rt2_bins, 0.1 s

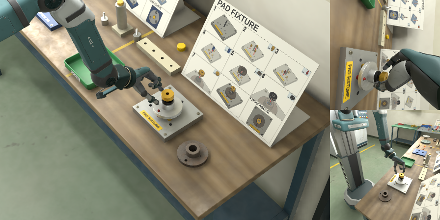R 675 16 100, 45 -47 -76, 72 69 0, 26, tips 15 17 125, 16 73 125, 6 43 74. Camera 112 -961 1320, 34 56 -75, 85 -52 -1

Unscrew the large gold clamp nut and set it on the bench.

0 136 132 128 128 128 128 186 128 128 128 128 133 129 128 128 128
